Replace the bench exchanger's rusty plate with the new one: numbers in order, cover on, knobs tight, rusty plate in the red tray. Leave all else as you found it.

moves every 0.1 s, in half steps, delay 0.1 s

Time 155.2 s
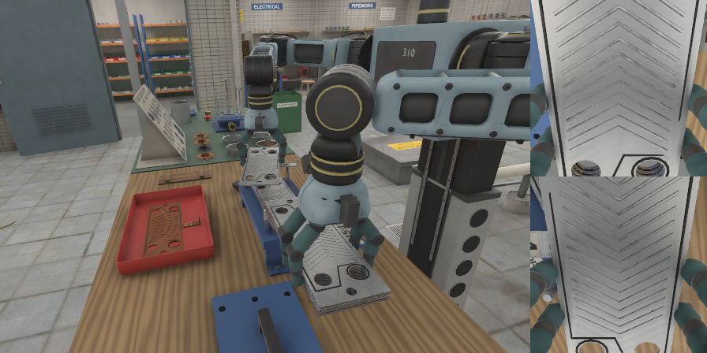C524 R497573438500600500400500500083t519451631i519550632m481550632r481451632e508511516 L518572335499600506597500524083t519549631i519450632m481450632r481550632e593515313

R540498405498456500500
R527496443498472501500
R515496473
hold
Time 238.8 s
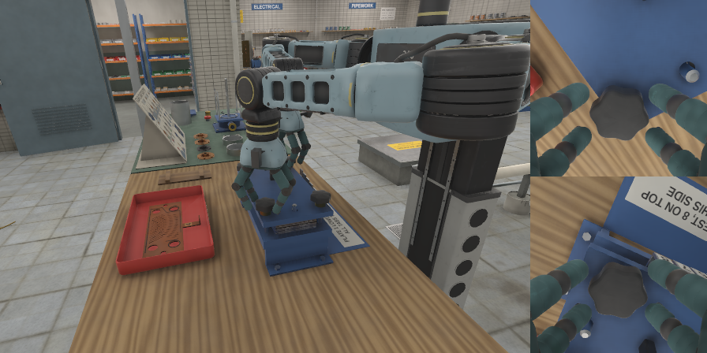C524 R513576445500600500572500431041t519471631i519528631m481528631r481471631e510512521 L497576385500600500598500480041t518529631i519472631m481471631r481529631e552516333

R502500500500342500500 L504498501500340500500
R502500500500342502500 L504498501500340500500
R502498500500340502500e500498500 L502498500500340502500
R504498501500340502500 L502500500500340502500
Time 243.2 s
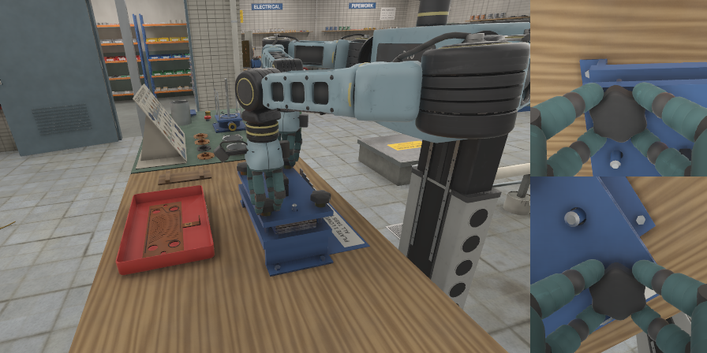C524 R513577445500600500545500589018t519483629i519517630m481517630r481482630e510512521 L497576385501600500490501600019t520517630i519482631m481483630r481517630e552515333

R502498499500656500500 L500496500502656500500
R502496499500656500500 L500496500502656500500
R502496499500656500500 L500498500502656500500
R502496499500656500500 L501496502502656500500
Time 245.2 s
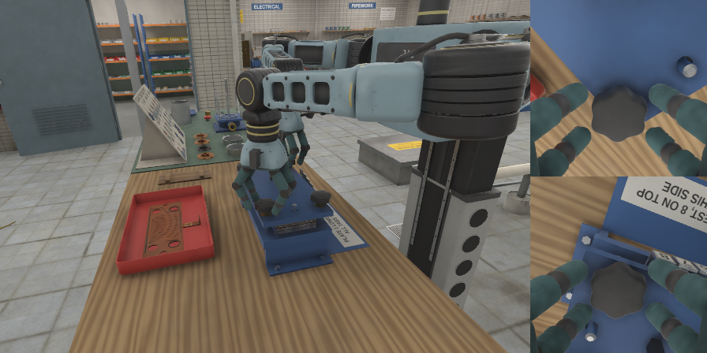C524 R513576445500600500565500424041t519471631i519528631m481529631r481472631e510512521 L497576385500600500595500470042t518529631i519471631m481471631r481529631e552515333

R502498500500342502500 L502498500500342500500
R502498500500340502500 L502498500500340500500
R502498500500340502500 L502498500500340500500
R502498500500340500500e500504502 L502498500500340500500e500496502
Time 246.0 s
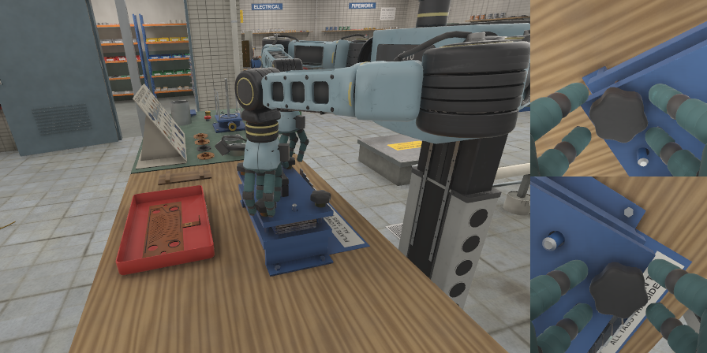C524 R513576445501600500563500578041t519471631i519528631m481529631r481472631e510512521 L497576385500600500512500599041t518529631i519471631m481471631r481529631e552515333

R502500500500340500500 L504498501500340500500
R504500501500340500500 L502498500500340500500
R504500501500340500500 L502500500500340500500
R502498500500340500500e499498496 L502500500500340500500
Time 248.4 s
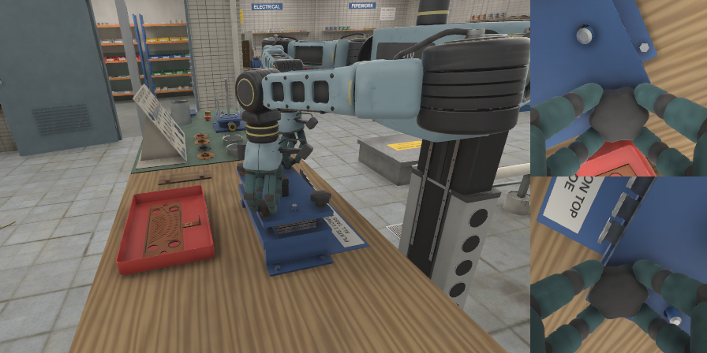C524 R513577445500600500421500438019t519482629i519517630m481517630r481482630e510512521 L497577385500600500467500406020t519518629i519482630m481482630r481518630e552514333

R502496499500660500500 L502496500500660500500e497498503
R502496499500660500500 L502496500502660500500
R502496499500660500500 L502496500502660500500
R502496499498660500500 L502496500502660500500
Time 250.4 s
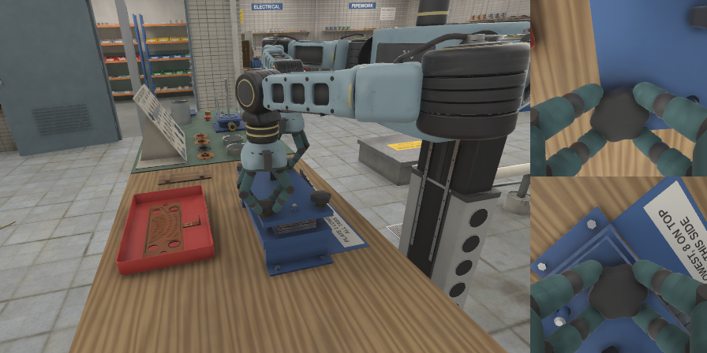C524 R513577445500600499589500454019t519482629i519517630m481517630r481482630e510512521 L497577385500600500599500511019t520517629i519482630m481484629r481518630e552515333

Lt497481492i501534480m501527485r501467481
Lt497481491i500533481m500528483r500468482
hold
R502496500502508500500 L503496503500506500500
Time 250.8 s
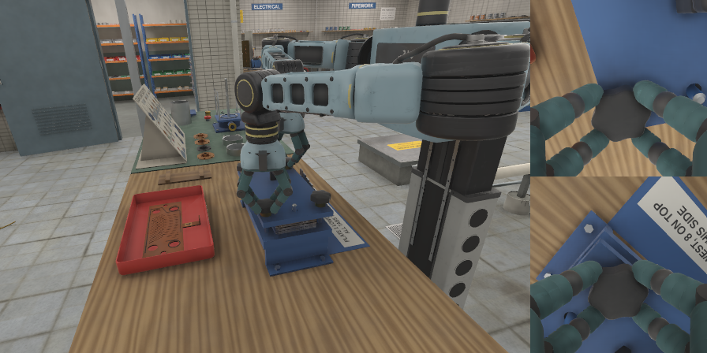C524 R513577445500600499584500446019t518481630i519517630m481518630r481482630e510512521 L496577385500600500600500500019t521517629i519482630m481486629r481518630e552516333

R502496500502522500500 L503496503500520500500
R502496500500534500500 L503496503500532500500
R502496500500534500500 L503496503500530500500
hold
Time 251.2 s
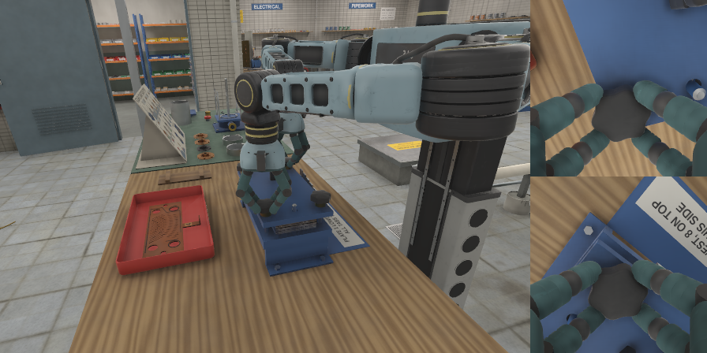C524 R513577445500600500580500440020t518480630i519517630m481518630r481483630e510512521 L496577385500600500600500492019t522517629i519482630m481486629r481518630e552516333

hold
L505496503500510502500
Rt500523491m500470483r500531481
hold
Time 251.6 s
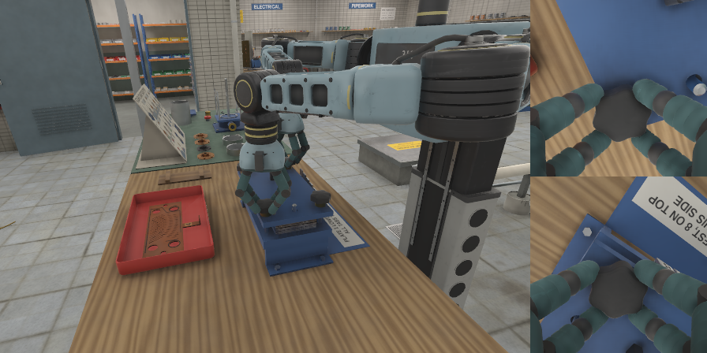C524 R512577445500600500576500435023t519479630i519519630m481515630r481485630e510512521 L496577385500600500599500488019t522517629i519482630m481487629r481518630e552516333

hold
R503496503500522502500
R503496503500534502500
R503496503500532500500t499524490i500465479m500472483
R505496503500522500500
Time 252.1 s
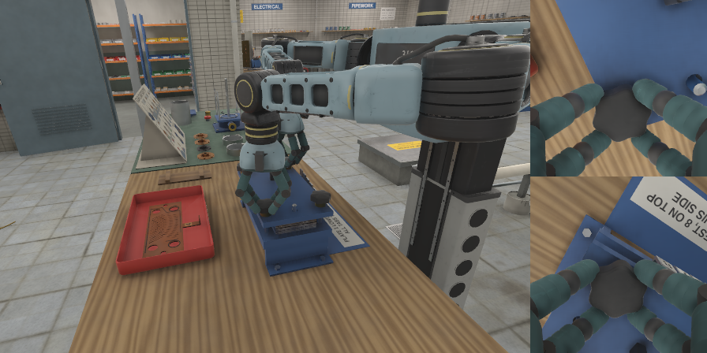C524 R512577445500600500571500430023t519479630i519518630m481514629r481485630e510512521 L496577385500600500599500488019t523517629i519482630m481487629r481518630e553516333

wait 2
Rt499524490m501474485r501528482
hold
R505496505500506502500t499513496i500480492m500486494r500515493 L505496503498506500500t497483493i500530484m500523487r500471485
R505496505500502502500t499500500i500501500m500500499r500500501 L505496503498502500500t496495498i500515494m500508496r500486494
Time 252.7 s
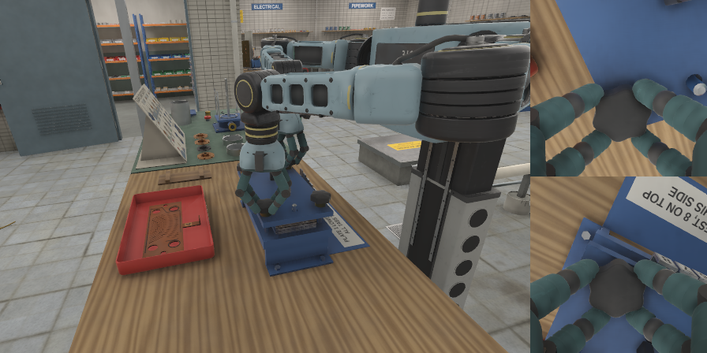C524 R512577445500600500567500425023t519479630i519519630m481513629r481486630e510512521 L496577385500600500599500488019t523517629i519482630m481487629r481518630e553516333

R505496505500498502500t500498500i500502500m500502500r500498500 L505496503500498502500t496508501i500496500m500490501r500505500
R505496505498496500500t500496500i500504500m500504500r500496500 L505496503500494502500t496513502i500489501m500483502r500512501
R507498506498492500500t500492500i500508500m500512501r500486500 L505496503500494502500t496514502i500488501m500482502r500514501
R507498506500490500500t499491500i500509500m500515501r500484500 L503496503500492500500t498509502i500489501r500513502
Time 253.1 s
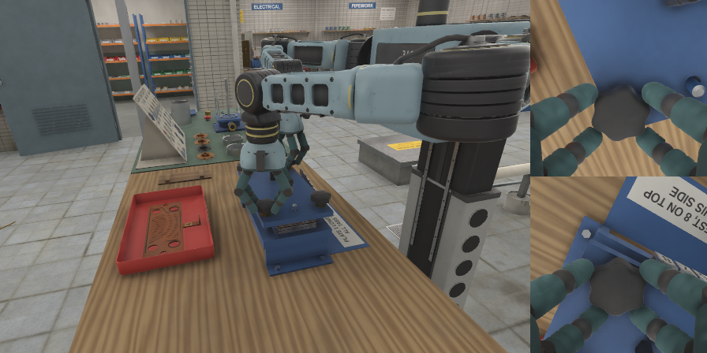C524 R512577445500600500568500427032t519475630i519523631m481517629r481483630e510512521 L497577385500600500600500491034t519526630i519476631m481477630r481524630e553516333

R505492503500480500500t499495500i500507500m500516501r500485500 L501490502500482500500t499503501i500495501m500495501r500505501
R500480500500466500500t499500500i500503500m500508501r500493500 L500480500500468500500t500499500i500499500
R493466496500440500500m500502500r500499500e501482496 L508468500500442500500i500501500m500501500r500498500
R481458495500408500500m500499500e501478496 L522458503500410500500
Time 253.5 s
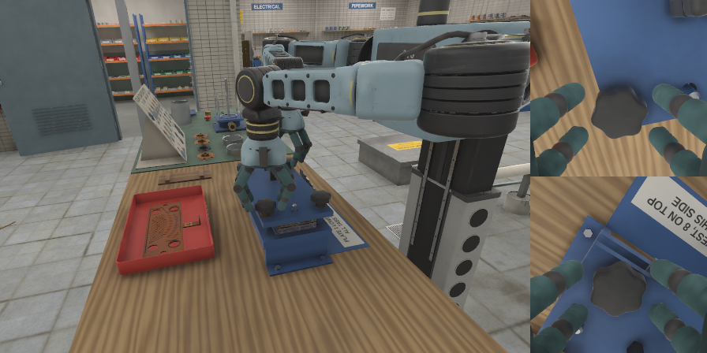C524 R513575445500600500577500436045t518469631i519530631m481531631r481468631e510512521 L497575386500600500600500503046t518531631i519469631m481469631r481532631e553515333

R463460491500380502500 L543460511500384500500e513476489
R442474485500362502500 L564472516500368500500
R424486481500354502500 L581486520500358500500
R415496479500350500500 L589496522500354498500
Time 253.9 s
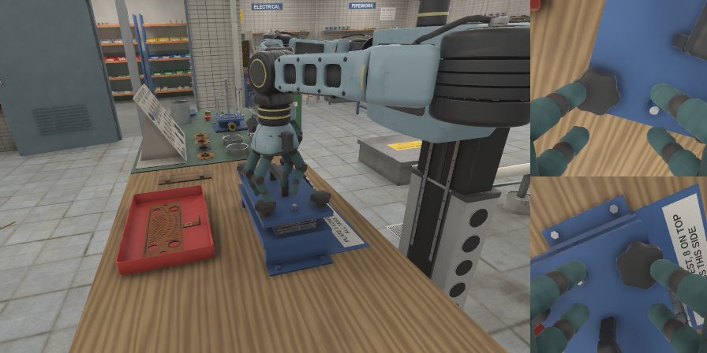C524 R506570443500600500600500496044t518470631i519530631m481531631r481469631e510509520 L504569387499600500579501561045t518530631i519469631m481469631r481530631e555512331

R411498478500350500500 L592500521500352498500
R411500478500348502500 L594500521500352498500
R419508480500350502500 L585508521500356498500
R434522484500352502500e490512467 L572522518500358498500e516504487
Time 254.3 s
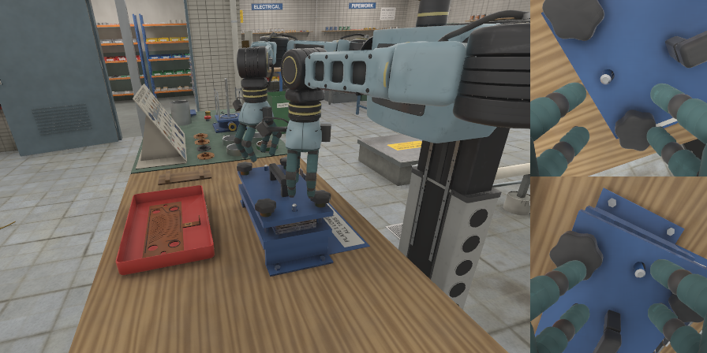C524 R491569440501600500569499572044t518470631i519530631m481531631r481469631e508511515 L518569391499600500510500600044t518530631i519469631m481469631r481530631e559511327

R455534489500368502500 L552534513500374498500e508506494
R475540494498394501500 L531540508500400498500
R488536499498430501500t500511500i500488500m500489500r500511500 L516534504500432498500t500488500i500512500m500512500r500488500
R498524501 L505520503500466500500
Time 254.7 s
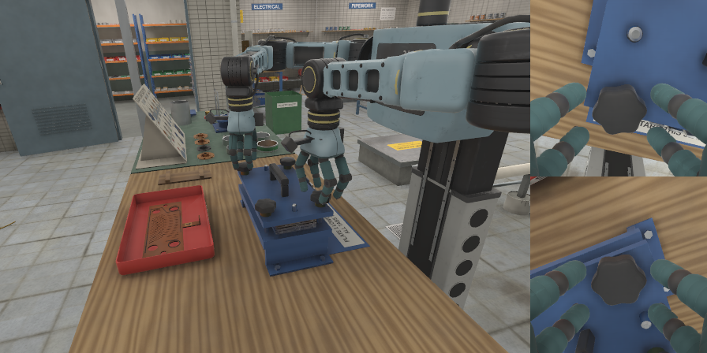C524 R484574438501600500507500600043t518470631i519530631m481530631r481470631e506513511 L526574392500600500446500584044t518530631i519470631m481470631r481530631e561512325

R500510502500490502500t500511500i500488500m500489500r500511500 L503508503500490500500t500488500i500512500m500512500r500488500
R502502500500506502500t500502500i500496499m500497500r500503500 L502502500500506500500t500498499i500505499m500504499r500495499
R504500501500536502500t500507497i500488495m500488496r500512496 L502500500500534500500t500493497i500511496m500512496r500487495
R504500501500578500500t500514494i500478490m500477491r500522491 L502502499500578500500t500488495i500519492m500519492r500480491
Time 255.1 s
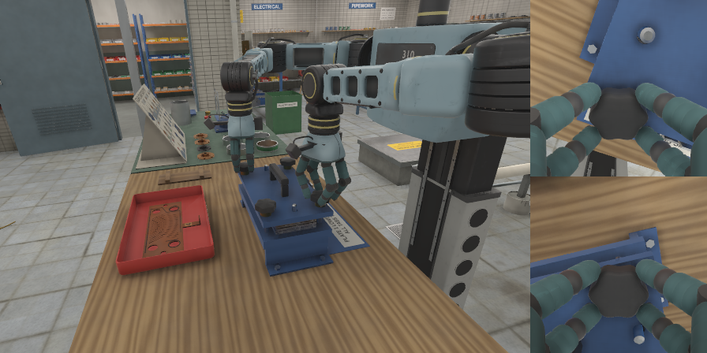C524 R483576438501600500500500600024t518480631i519520631m481521631r481479631e506515511 L526576393500600500440500580023t519520631i519480631m481479631r481521632e561513325

R502500500500614500500t500518492i500472487m500472487r500528487 L502500500500616500500t500488495m500519492r500480491
R502498500500636500500r500526488 L502500500500638500500
R502498499500646500500i500474488m500475488 L502498499500646500500t500488495i500520491m500520491r500479490e500494500
R502498499500650500500i500475488e499496496 L502498499500650500500t499486495i500523490m500523490r500476489
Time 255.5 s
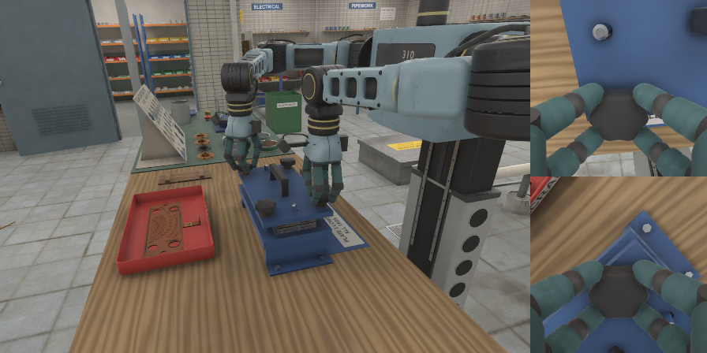C524 R484577438501600500557500582019t519482629i519517630m481518630r481482630e507515511 L526576393501600500497500600019t519517630i519482630m481481630r481519630e561514326

R502498499500650500500 L502498499500652500500t499485494i500525488m500526488r500473487
R502498499502650500500 L502498499500652500500m500525488
R502498499502640500500 L502498499502642500500
R502498499500622500500 L502498499502622500500
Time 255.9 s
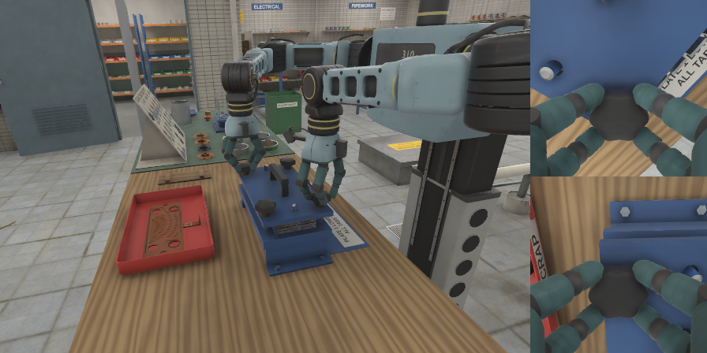C524 R484577438500600500599500513019t519482629i519517630m481518630r481482630e507514511 L526577393500600499573500569018t519517630i519483630m481482630r481519630e561513326

R502498500500590500500 L502498499500590500500
R502498500500552500500 L502498499500554500500
Rt500513495i500478490m500478490r500522490
Rt500511496i500482492m500482492r500518492
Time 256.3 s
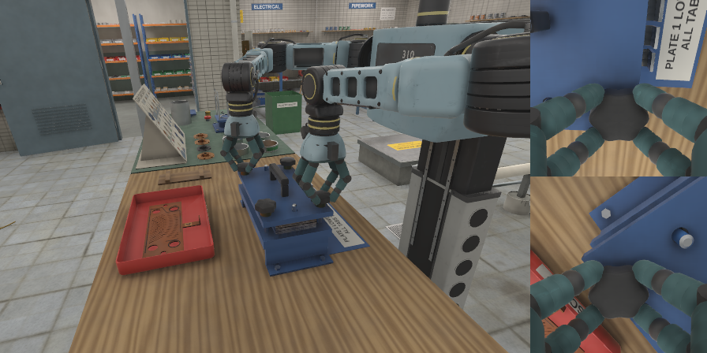C524 R484577438500600499594500467018t519482629i519517630m481518630r481482630e507515511 L526577393500600500596500527018t519517630i519483630m481482630r481519630e561513326

Rt500513496i500479491m500479491r500521491
Rt499515495i500476489m500476489r500524489
R502498499500504500500t499515494i500475488m500474488r500525488 L502498499500500500500
R502498499500514500500 L502498499500510500500
R502498499500524500500 L502498499500520500500
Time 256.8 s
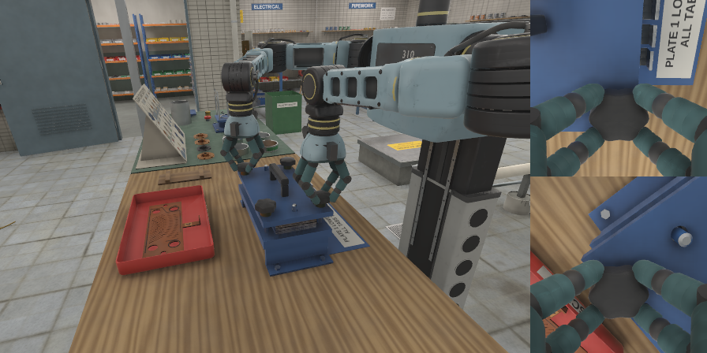C524 R484577438500600500594500465018t519483630i519517630m481519630r481482630e507515511 L526577393500600500597500525018t519517630i519483630m481482630r481519630e561513326

R502498499500522500500 L502498499500520500500
hold
hold
hold
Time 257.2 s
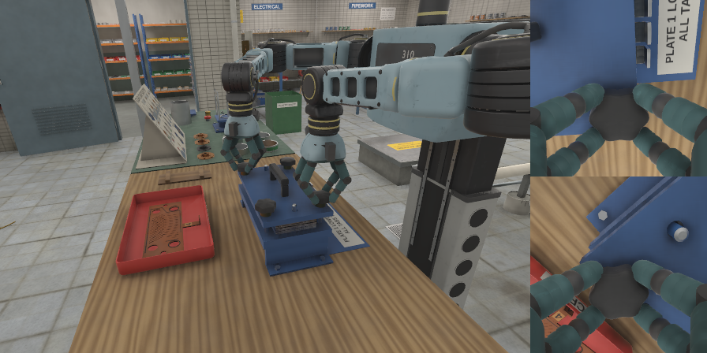C524 R484577438500600500591500458018t518482630i519517630m481519630r481482630e507515511 L526577393500600500599500516018t519517630i519483630m481482630r481519630e561514326

hold
L502498499500516500500
L502498499500530500500
L502498499500530500500
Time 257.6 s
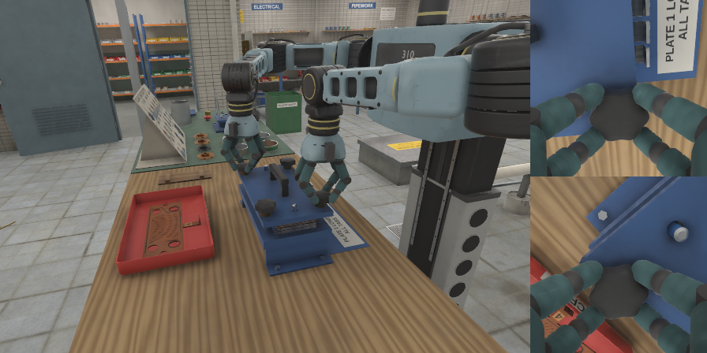C524 R484577438500600500591500458018t518482630i519517630m481519630r481482630e507515511 L526577393500600500599500513018t520517630i519482630m481483630r481519630e561514326

hold
Li501526487m501522489r501473486
hold
hold
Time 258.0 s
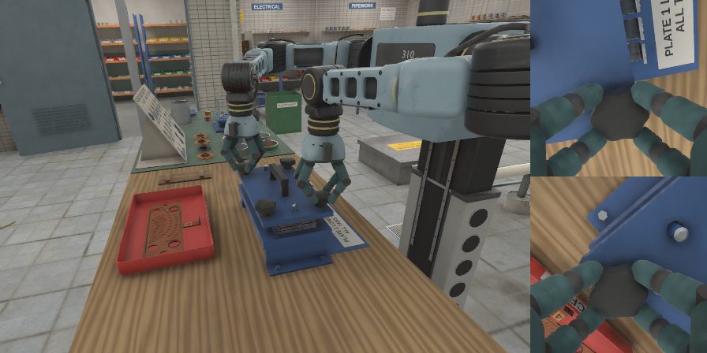C524 R484577438500600500591500458018t518482630i519517630m481519630r481482630e507515511 L526577393500600500600500504018t521516629i519482630m481484629r481519630e561514326

Li501526487m501522489r501472486
Li501526487m501522489r501472486
Li501526487m501522489r501472486
L504496499i501526487m501522489r501472486
Li502526486m502522489r502472486
Li502527486m502522489r502472486
Li502527486m502522489r502472486
Li502527486m502522489r502472486
Lt497487494i502527486m502522489r502472486
Rt500512495i500482492m500480491r500519492 Lt499490496i502521491m502517493r502479491
R502498499500504500500t500504499i500494498m500493498r500507498 L504496499500502502500t499497499i501507498m501506498r501492498
R502498499500500500500t500499500i500501500m500501500r500499500 L504496499500498502500t500501500i500499500m500499500r500501500
R502498500500496500500t500497500i500503500m500503500r500497500 L504498499500494500500t499503500i500497500m500497500r500503500
R502498499500494500500t500495500i500505500m500505500r500495500 L502498499500492500500t499505500i500496500m500495500r500505500
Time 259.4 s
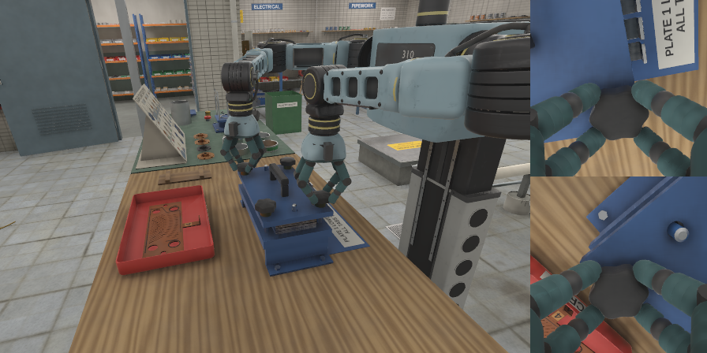C524 R484577438500600500591500459022t519480630i519518630m481520630r481481630e507515511 L526576393500600500600500505021t521517630i519479631m481482630r481520631e561514325

R502498500500492500500t500490500i500511500m500509500r500490500 L502498500500490500500t499512501i500490500m500489500r500511500
R502496500500492500500t500490501i500512501m500509501r500489501 L502496500500490500500t499514501i500489500m500488500r500509500
R502478500t500494501m500506501 L502480500t498511501i500493500m500491501r500506500
R503454503500494502500i500504501r500497501 L502456499500496500500t498503501i500498501m500496501
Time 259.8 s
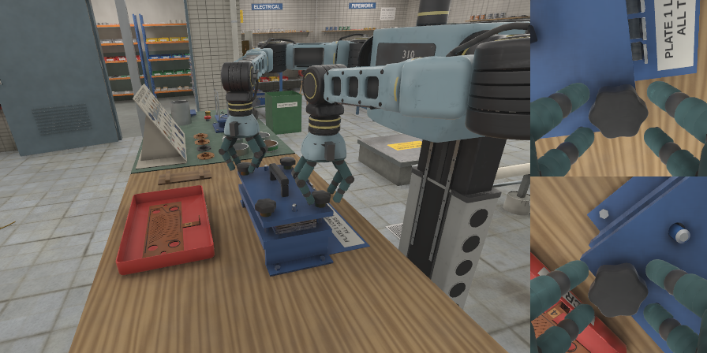C524 R484576438500600500593499463042t519470630i519529631m481528631r481471631e507515511 L526576392500600500599500511043t520529631i519470631m481472630r481529631e561514325

R507418512500488502500e506460510 L501422494500492500500e509464496
R516394529500476500500i500499500 L502398482500482500500i500501500e521454491
R534404568500448500500 L501406447500450500500t500499500m500501500
R554432606502418500500 L500430411500418500500
